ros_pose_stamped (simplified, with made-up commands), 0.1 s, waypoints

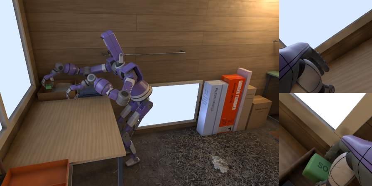R 733 -312 131, 16 1 -99, 99 3 16, 45, tips 15 15 124, 21 75 126, 4 75 125, -13 76 122. L 590 190 193, 37 -5 -93, -92 13 -37, 31, tips 15 -24 124, 21 -70 125, 4 -70 125, -13 -70 121. Base. Camera 770 1626 837, -44 -80 -40, -88 47 2
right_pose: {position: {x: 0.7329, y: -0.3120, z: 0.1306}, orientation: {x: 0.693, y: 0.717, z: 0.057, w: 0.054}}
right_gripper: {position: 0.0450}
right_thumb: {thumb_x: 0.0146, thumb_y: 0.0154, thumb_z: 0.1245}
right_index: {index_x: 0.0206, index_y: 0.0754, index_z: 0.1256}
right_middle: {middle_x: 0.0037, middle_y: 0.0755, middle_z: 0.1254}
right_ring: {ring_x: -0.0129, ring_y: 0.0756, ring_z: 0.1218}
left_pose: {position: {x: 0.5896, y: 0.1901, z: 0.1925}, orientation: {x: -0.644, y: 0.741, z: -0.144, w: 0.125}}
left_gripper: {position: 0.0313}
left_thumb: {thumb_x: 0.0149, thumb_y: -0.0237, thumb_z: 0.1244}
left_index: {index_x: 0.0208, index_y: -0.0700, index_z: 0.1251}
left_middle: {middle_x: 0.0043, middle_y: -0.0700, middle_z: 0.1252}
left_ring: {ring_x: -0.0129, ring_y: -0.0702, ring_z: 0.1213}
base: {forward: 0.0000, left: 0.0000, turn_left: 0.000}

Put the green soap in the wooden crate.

right_pose: {position: {x: 0.7493, y: -0.3475, z: 0.1115}, orientation: {x: 0.768, y: 0.634, z: 0.057, w: 0.068}}
right_gripper: {position: 0.0303}
right_thumb: {thumb_x: 0.0144, thumb_y: 0.0335, thumb_z: 0.1215}
right_index: {index_x: 0.0203, index_y: 0.0647, index_z: 0.1236}
right_middle: {middle_x: 0.0041, middle_y: 0.0705, middle_z: 0.1241}
right_ring: {ring_x: -0.0126, ring_y: 0.0739, ring_z: 0.1210}
left_pose: {position: {x: 0.5895, y: 0.1901, z: 0.1925}, orientation: {x: -0.649, y: 0.737, z: -0.143, w: 0.124}}
left_gripper: {position: 0.0315}
left_thumb: {thumb_x: 0.0149, thumb_y: -0.0233, thumb_z: 0.1245}
left_index: {index_x: 0.0209, index_y: -0.0702, index_z: 0.1251}
left_middle: {middle_x: 0.0044, middle_y: -0.0707, middle_z: 0.1250}
base: {forward: 0.0000, left: 0.0002, turn_left: 0.000}
